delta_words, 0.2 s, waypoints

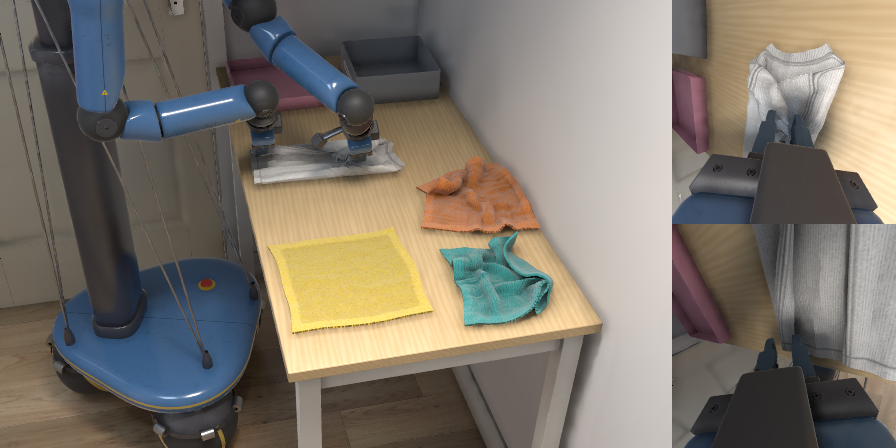R -176 1054 1728, -8 83 55, 13 56 -82, 24. L 47 1049 1688, 4 82 57, 17 56 -81, 24. Base. Camera 1093, 0 60 80, 100 0 0

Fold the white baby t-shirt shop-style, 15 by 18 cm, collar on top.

R right 2 up 16 near 14 tipnear 2 tipright 1 L right 3 up 17 near 12 tipnear 2 tipleft 1 B500500500
